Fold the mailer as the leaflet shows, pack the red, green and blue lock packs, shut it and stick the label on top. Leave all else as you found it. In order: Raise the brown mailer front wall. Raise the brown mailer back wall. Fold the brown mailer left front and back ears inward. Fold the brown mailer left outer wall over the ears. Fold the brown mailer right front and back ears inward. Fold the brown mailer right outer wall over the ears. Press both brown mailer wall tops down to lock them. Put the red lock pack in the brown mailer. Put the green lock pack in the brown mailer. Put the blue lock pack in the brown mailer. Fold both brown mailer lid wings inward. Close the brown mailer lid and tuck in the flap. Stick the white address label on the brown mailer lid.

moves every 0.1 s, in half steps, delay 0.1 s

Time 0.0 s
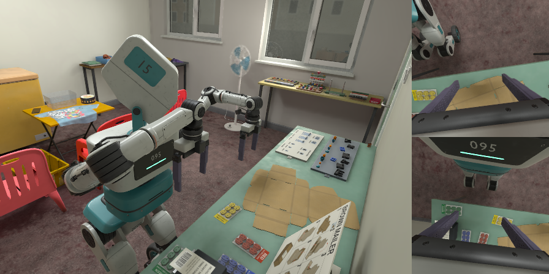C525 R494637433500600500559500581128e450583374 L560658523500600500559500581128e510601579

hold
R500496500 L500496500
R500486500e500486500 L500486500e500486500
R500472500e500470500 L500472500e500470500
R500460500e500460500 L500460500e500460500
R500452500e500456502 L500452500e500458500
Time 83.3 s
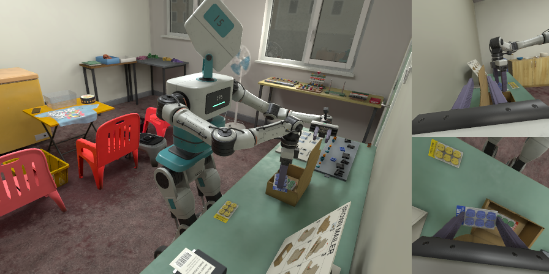C525 R593663479499600500535500594092e522603448 L640626510453500412412500547040e605628605

R572516585500538498500e563490596
R565534575500532498500
R546558551502520498500
R525576525
R509568507
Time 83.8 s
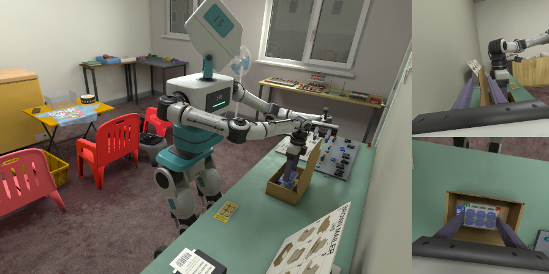C525 R608672498499600501559500581092e537603473 L640626510453500412412500547040e605628605

R502546502
R500520500
R500506498
hold
hold
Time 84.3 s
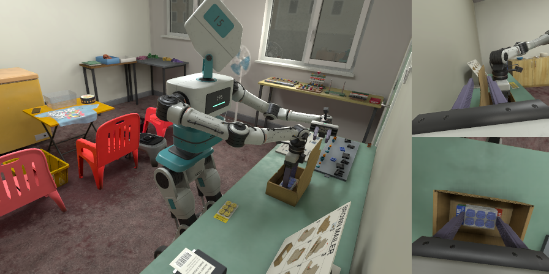C525 R609681498500600501559499581092e537609476 L640626510453500412412500547040e605628605

R500500500500500500522
hold
hold
hold
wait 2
R500494500
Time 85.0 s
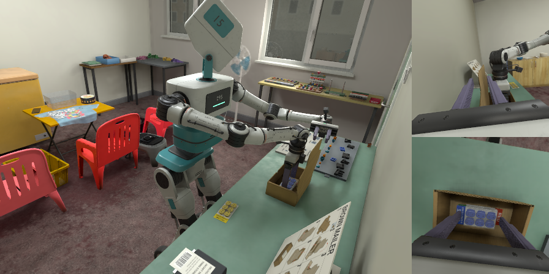C525 R609681498500600501559499581114e537609476 L640626510453500412412500547040e605628605

R496470498
R491440493500496500460
R480418480500482498460
R468412463500462496460e474460426
R460434448501440492460
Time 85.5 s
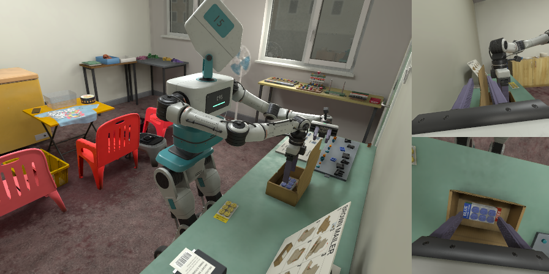C525 R606667495502600501551499586091e535604470 L640626510453500412412500547040e605628605

R455464439501424492460
R455484437501416492500
R455490437503414492500
R457490436503414492500
R457490434501414490500e437498440
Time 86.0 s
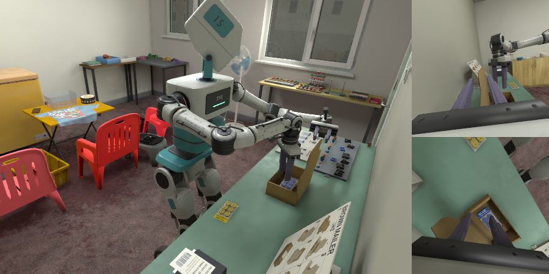C525 R594659479509599506480496598043e521602447 L640626510453500412412500547040e605628605

R460488430503414488500e434496445
R470482425506420485500e434500453
R499476416516438478500e446506466
R528472408525460473500e464508480
R541472419527480475500
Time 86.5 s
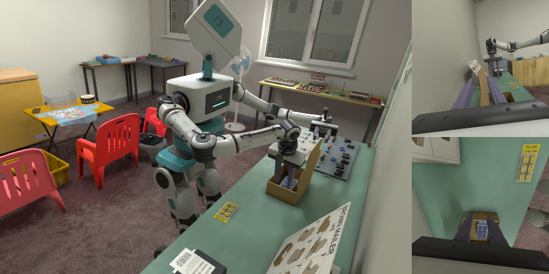C525 R589654458517596523422499563040e505602433 L640626510453500412412500547040e605628605

R540478441522494480500
R525488471513500489500
R509496491
hold
hold
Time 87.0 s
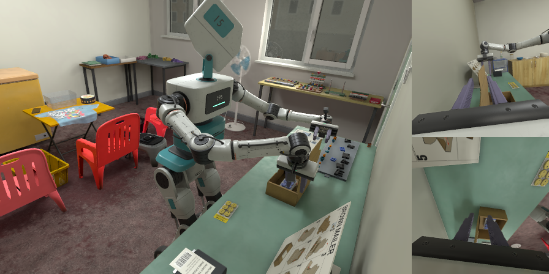C525 R595650447527589538419499559040e504603433 L640626510453500412412500547040e605628605

R514504519 L494500481500508500500
R528510539500502500480 L486500463500516500480
R536514550 L475500452500520500500
R533512547500500500476 L471500457500518500476
R524506532 L479500472500510500500
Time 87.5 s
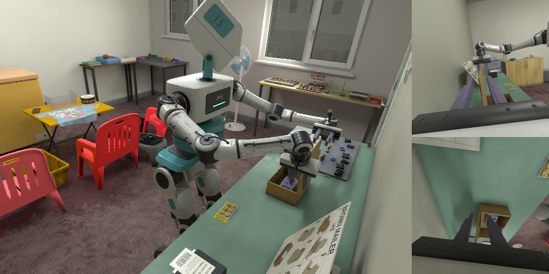C525 R601652455527589537420499559028e508604436 L636626503443500418418500557039e607625594

R509502513500500500483 L491500489500504500472
R502498504 L498500496
hold
hold
L498500500498500496500
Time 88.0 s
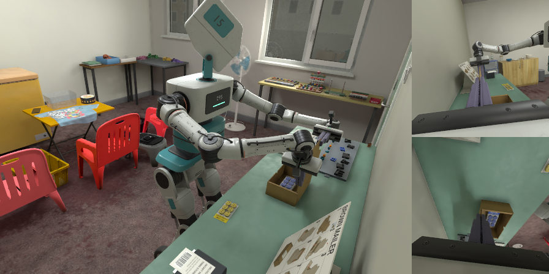C525 R603652458527589537420499559002e511605438 L634626500440500420420500560002e607623588

L492500505486500481500
L485502510474500463500
L477508515457500442500
R500500502500500500500 L474514517446500427500
L474520517441500420500e483532532
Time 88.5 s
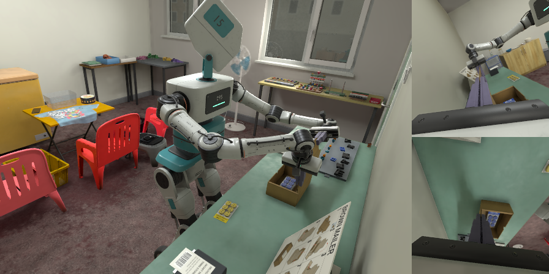C525 R603652458527589537420500559002e511605438 L631627503441499420426540554002e606628593

L477526515441500416500
L481532512439500416500
L487534507439500416500
L492536503439500416500
L498538500439500416500
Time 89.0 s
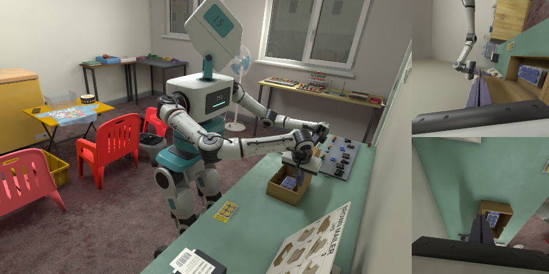C525 R603652458528589536420501560002e511605438 L626635506441500420483598512002e601636598

L504538496439500416500
L507534491439500418500
L511528487444500426500
L513522487451500435500
L511514489463500452500
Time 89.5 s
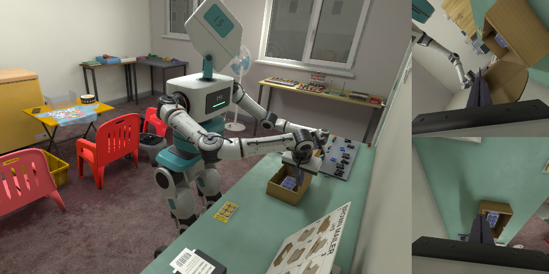C525 R603652458527589536420500559002e511605438 L627644505440500420551577462002e599638592

L507508491476500468500
L503502494488500485500
L500500496
hold
L498498498
L498498498500500502523
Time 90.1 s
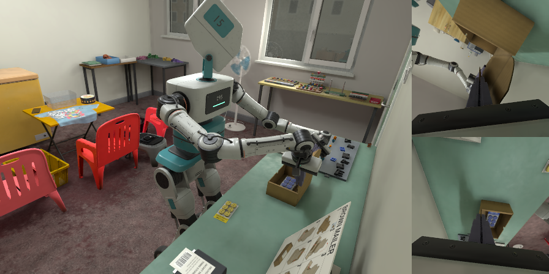C525 R603652458527589537420500559002e511605438 L629646504440500420565559452002e601635587

L492492503512500519500e498506516
L489486505526500537500e495512527
L487480507536500550500e493512529
L489482511540500554500
L500486518529500541500
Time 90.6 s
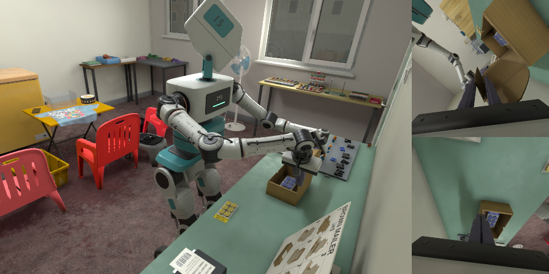C525 R603652458527589537419500559002e511605438 L627643505441500419544584468025e600637592

L515492529517500522500
L533496545505500508500
L542498554499502490500
L539492546501504452500
L534480531507508413500
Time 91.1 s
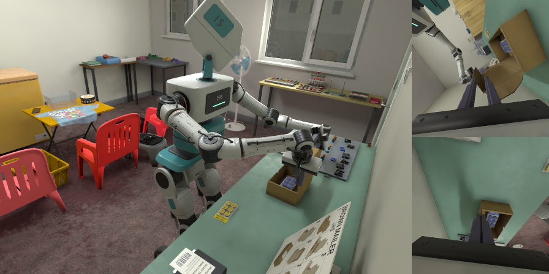C525 R603652458527589537419500559002e511605438 L633641516440504420537590477025e602633595

L533476523511514396500
L534480518513520396515
L538490514517534402500
L539498508524546409500
L542506501531556418500
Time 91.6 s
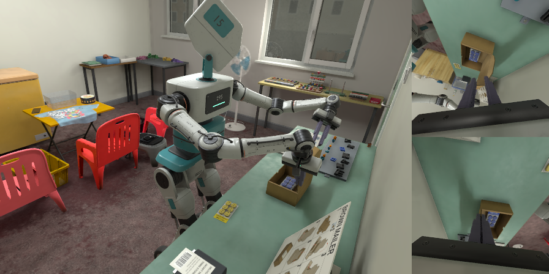C525 R603652458527589537420500559002e511605438 L643637521457564436590528467026e609619601

L540514500534556428500
L517534488523536455500e506472465
L494556479510514485485e495512492
L483566476
L483558476498498500476
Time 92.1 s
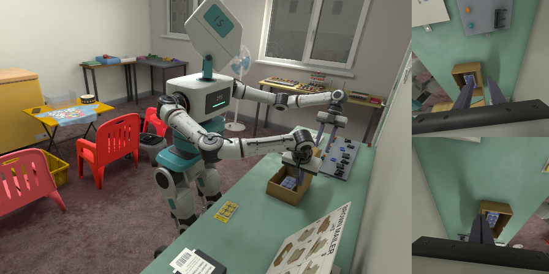C525 R603652458527589537420500559002e511605438 L648646518473589464580500440040e612608590

L488534485498498500500
L495512494500500500460
L498502498500500500500
hold
hold
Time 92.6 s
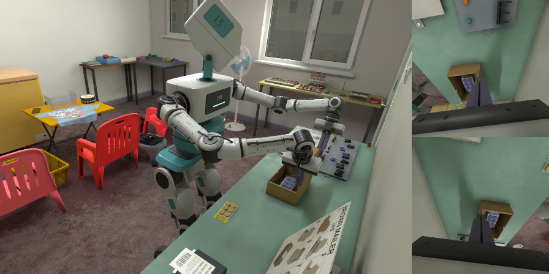C525 R603652458527589537419500559002e511605438 L646652515474589463581500441002e611612590

L500500500
hold
R500500502500504500500 L498500500500496500500
R495500507500522500500 L494500503500478500500
R489500513500542500500e457508473 L487500505500458500500
R486500520500562500500e450504469 L477500507500438500500
R487498526500576500500e459500476 L473500507500424502500
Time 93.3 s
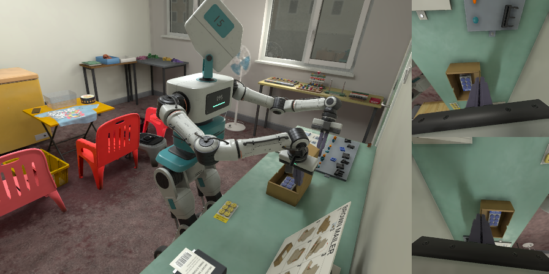C525 R602652459533589532430500572002e506606435 L644652516480589459589499455002e610616597

R489500529502582502500e481496488 L470500503500418502500
R495500531502584502500 L468500498500416502500
R499500532502584500500 L469502493500416500500
R504500534500584498500 L469502489498416498500
R506502534499582494500 L470504487494418497500
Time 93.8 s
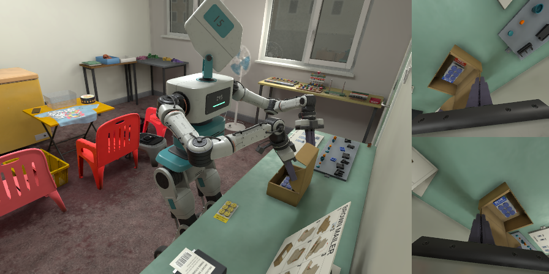C525 R600652466547589500500500600002e502605432 L637652517515589457595499530002e606623611

R507504531497580490500 L470508485489422493500
R505506530496568484500 L472510487485434490500
R501510526494554479500 L475512491480446484500
R494514521487534471500 L478518498478468478500
R488518517480512468500e503522510 L481522506475488471500
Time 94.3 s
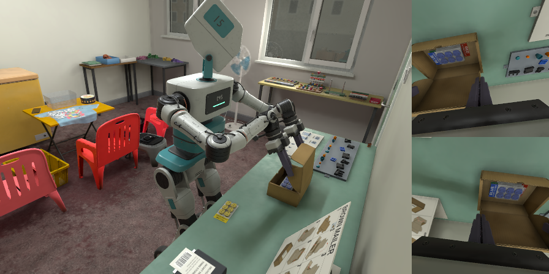C525 R600654474546581464563499578002e518608445 L629653514548582468555501584002e603632603

R483522514476500466500e492524501 L483526512474500465500
R483524512474496467500e492530505 L485528512476504462500
R485526512474496467500e497532510 L487530511476506462500
R487526511474496469500 L487530511478506464500
R489524509477496474500 L491528509480506468500
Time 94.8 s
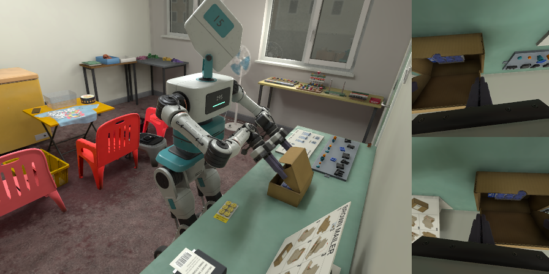C525 R596660478566553447565495576002e517616447 L625659517571553454552505585002e593639620

R492522505480496478500 L492524505485504473500
R496514502489496487500 L494518501492504483500
R498504502496498496500
hold
hold
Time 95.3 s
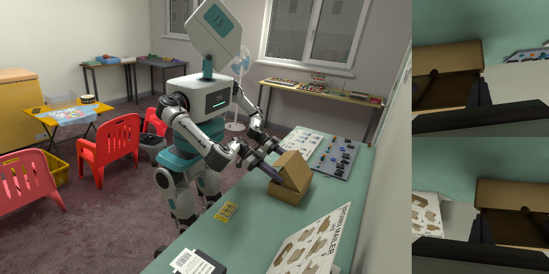C525 R594664479575533442563495578002e517622450 L623664519578533447555504583002e586643628

L500504498500502500520
hold
hold
hold
L502502500
hold
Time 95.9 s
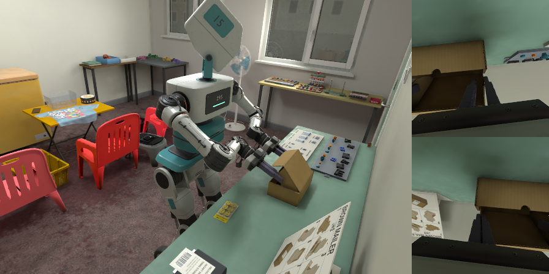C525 R594664479575533443562495578002e518622450 L623664518577533446556505583022e586643629

L502500502
L491494511
L476488523
L463482534
L458480539502500500500
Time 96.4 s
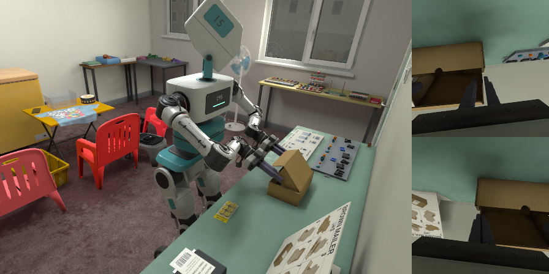C525 R594664479575534443562495578002e517622450 L619662522577533446556504583022e585642631

L498482540516506502500
L552484539533514506500
L565482523545522511500
L545478503552528514500
L527474493554532514500
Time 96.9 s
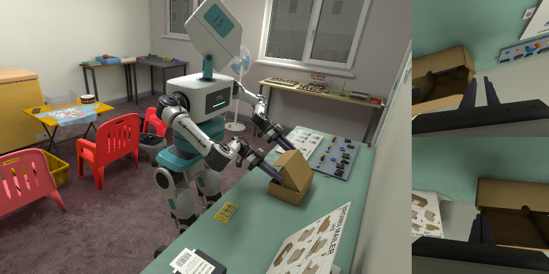C525 R594664479575533442562496578002e518622450 L625657530568551448566487574022e591626640

L515468492554538516500
L503464494554546518500
L491456491555552520500
L480452486557560524540
L467458471555564528540
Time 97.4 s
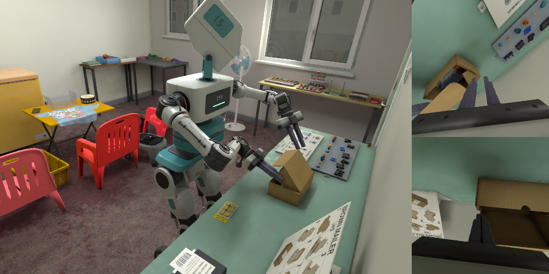C525 R594664479575533442562496578002e518622450 L628647528538584461591472529022e603613629

L457470452552566531540
L444484430548568531540e533446341
L434496413546568533536e516420333
L436500412542562534500e494414336
Re498502500 L443500420535554530500e471426344
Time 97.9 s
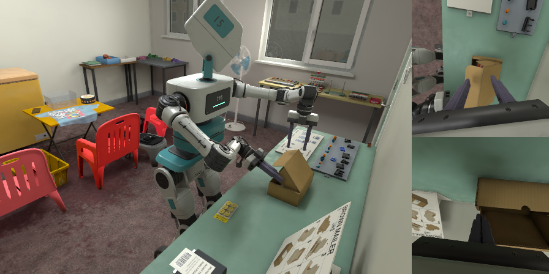C525 R594664479575533442562496578002e518622450 L613641511494600495592503460064e613600590

Re498500500 L464520446522534518500e471458397
L485552477507514505500e488498465
Re502496500 L502560498
R500502500500500498520 L504546502498498500500
R500500500 L500524498
